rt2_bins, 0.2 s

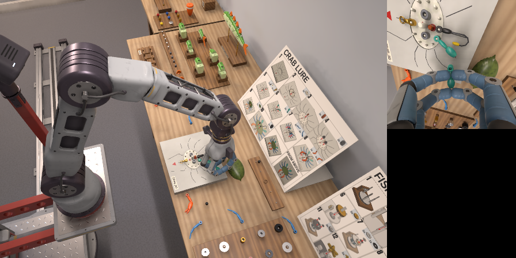R 801 -107 46, -7 -21 -98, 96 27 -12, 1, tips 18 -9 131, 18 8 131, -18 6 130, -18 -6 130. Camera 577 -514 929, 18 55 -82, 95 -30 1

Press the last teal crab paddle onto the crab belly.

0 127 144 128 128 128 204 255 128 128 128 128 128 128 128 128 128 128 128 128
